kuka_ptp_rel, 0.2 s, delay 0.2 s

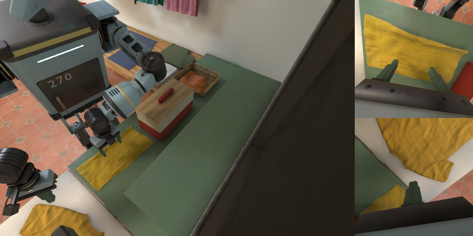R joints 107 59 -103 113 -101 78 -102, 454 -306 169, 13 -5 -99, -38 -93 -1, 0. L joints 97 5 -106 98 -100 75 103, 365 -42 83, 0 0 -100, -15 99 0, 80. Torso joints 487. Base. Camera 872 -122 817, -44 45 -78, 70 71 1

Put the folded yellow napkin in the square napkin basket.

L: PTP_REL {A1 -2.18, A2 -0.35, A3 -1.44, A4 -2.02, A5 -1.86, A6 -1.63, A7 -0.93}
